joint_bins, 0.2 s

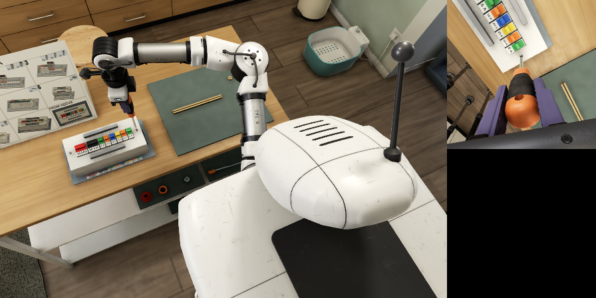R joints 25 110 -86 97 -70 93 -1, 697 215 242, -1 -3 -100, 96 -28 0, 31. Torso joints 644. Base. Camera 74 230 1118, 38 -24 -89, -40 -91 8

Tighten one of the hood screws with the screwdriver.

130 131 125 127 132 124 213 49 128 128 128 128
